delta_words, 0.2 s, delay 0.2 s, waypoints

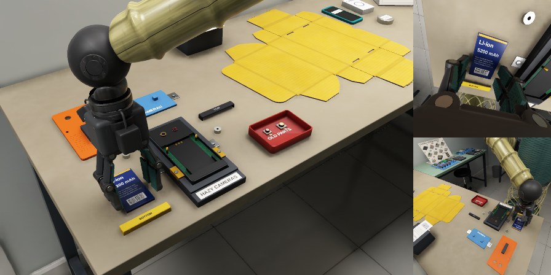R -120 507 476, 11 98 -14, 81 -1 58, 62. Base. Camera 536, 1 64 77, 100 -1 0

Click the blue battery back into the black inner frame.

R down 6 tipaway 0 B500500500
